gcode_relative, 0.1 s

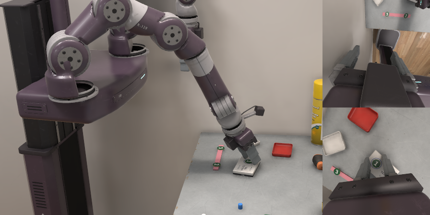R 470 116 833, 30 35 -89, 73 -69 -3, 36. L 245 250 1084, 0 0 -100, 0 -100 0, 94. Camera 718 -1291 1578, -33 87 -37, 94 33 -6

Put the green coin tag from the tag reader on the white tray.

T1 G91 G1 X0.0 Y0.0 Z0.0 A-0.1 B-0.2 C-0.1 S32.0
